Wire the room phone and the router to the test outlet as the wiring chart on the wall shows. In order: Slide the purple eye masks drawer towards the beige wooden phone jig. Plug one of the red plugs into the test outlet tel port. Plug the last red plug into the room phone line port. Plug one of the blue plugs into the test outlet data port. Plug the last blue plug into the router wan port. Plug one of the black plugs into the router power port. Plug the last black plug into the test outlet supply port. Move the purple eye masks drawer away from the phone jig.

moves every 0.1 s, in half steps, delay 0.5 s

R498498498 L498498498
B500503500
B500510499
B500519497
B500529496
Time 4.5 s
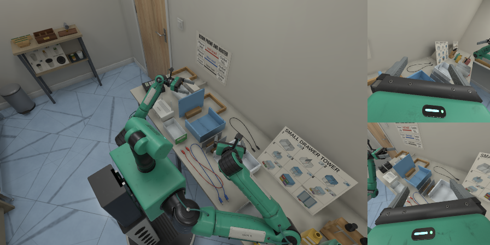C551 R551698383517549585597504478110e597727288 L508718498595507468469487406110e405780476

B501539495
B501547494
B501553493
B501559493
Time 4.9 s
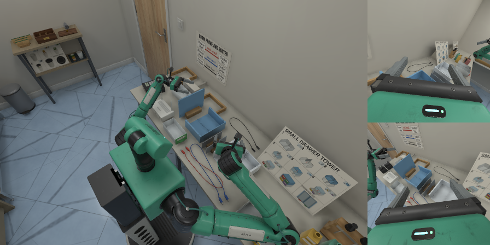C551 R550698384518549585597504478110e596727289 L507718500594508468469487406110e404780477

B501563492
B501565492
B501567492
B501567492
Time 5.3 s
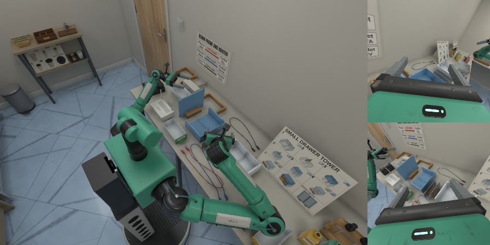C551 R540698397519549585597504476110e586726300 L499718514594507466468487406110e397780490

B501566492
B500563492
B500557493
B501552494
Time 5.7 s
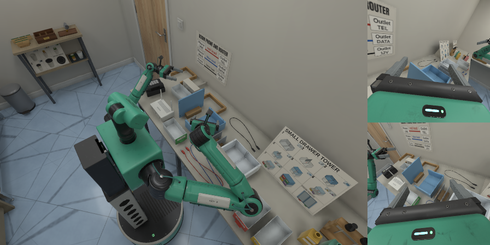C551 R524697417521549584596504474110e568727318 L486718535593507464465487407110e384780513

B501544494
B500536495
B500528497
B500518498
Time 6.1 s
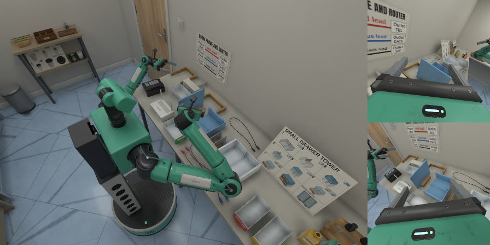C551 R508697438523549584596504471110e550727338 L473718557592507462463487408110e371780538

B500508499
hold
hold
hold
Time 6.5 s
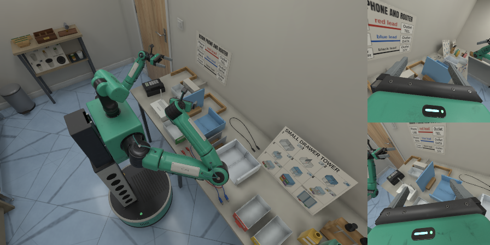C551 R499697452525549583595504470110e538727351 L466718571592507460461487409110e362780555

hold
hold
hold
hold
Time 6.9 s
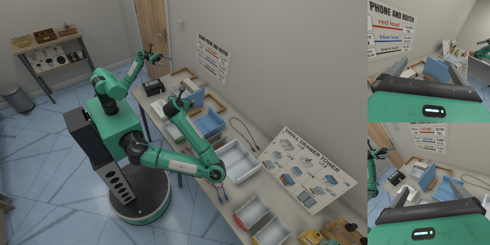C551 R497698454525549583595504469110e535727355 L464718572591507460461487409110e360780559

L502508500500498506460
L508522505499494512460
L513540509497486522460
L519556511496478532460
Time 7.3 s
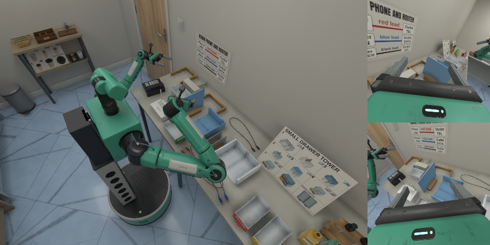C551 R497697454525549583595504470110e535727355 L464718573591507460461487409110e360780559

L523566516498472536474
L523570516500468538500e479472515
L523570516500464536500
L523568514502462534500
